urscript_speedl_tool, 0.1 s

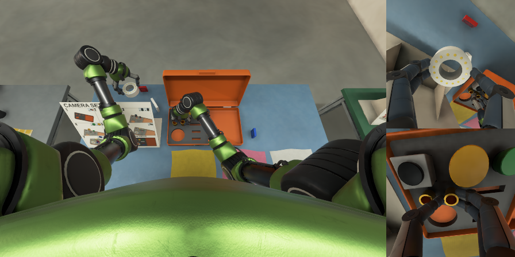R -62 801 352, 5 100 -2, 100 -5 0, 18, tips 0 -18 145, 12 17 146, -12 16 147. L -338 651 485, 1 100 0, 88 0 47, 72, tips 0 45 145, 12 -44 146, -12 -44 146. Base. Head 0 69. Camera 854, 0 93 36, 100 0 0

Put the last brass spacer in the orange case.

speedl(in_tool([0.000, 0.000, 0.000, 0.00, 0.00, 0.00]), a=5) # right
rq_move(249) # right
set_thumb([0.000, -0.048, 0.013]) # right
set_index([0.000, 0.045, 0.016]) # right
set_middle([0.000, 0.042, 0.016]) # right
speedl(in_tool([0.000, 0.000, 0.000, 0.00, 0.00, 0.00]), a=5) # left
rq_move(140) # left
set_thumb([0.000, 0.000, 0.000]) # left
set_index([0.000, 0.000, 0.000]) # left
set_middle([0.000, 0.000, 0.000]) # left
set_base([0.000, 0.000, 0.00])
set_head([0.00, 0.00])
